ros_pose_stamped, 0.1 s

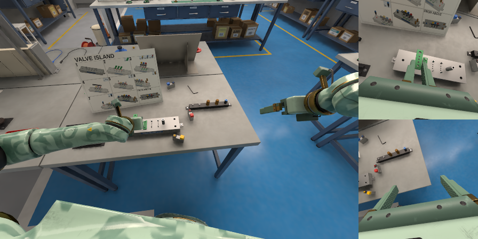R 511 -297 241, 54 12 -83, 20 -98 -1, 110. L 477 271 113, 68 19 -71, 26 -97 0, 17. Base. Camera 136 11 601, 61 9 -78, 15 -99 0
right_pose: {position: {x: 0.5110, y: -0.2970, z: 0.2412}, orientation: {x: -0.953, y: -0.096, z: -0.285, w: 0.035}}
right_gripper: {position: 0.1100}
left_pose: {position: {x: 0.4770, y: 0.2706, z: 0.1134}, orientation: {x: -0.917, y: -0.122, z: -0.377, w: 0.051}}
left_gripper: {position: 0.0169}
base: {forward: 0.0000, left: 0.0000, turn_left: 0.000}

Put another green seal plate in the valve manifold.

right_pose: {position: {x: 0.5110, y: -0.2970, z: 0.2413}, orientation: {x: -0.953, y: -0.096, z: -0.286, w: 0.035}}
left_pose: {position: {x: 0.4989, y: 0.2212, z: 0.1059}, orientation: {x: -0.916, y: -0.121, z: -0.378, w: 0.051}}
left_gripper: {position: 0.0000}
base: {forward: -0.0003, left: 0.0002, turn_left: 0.000}
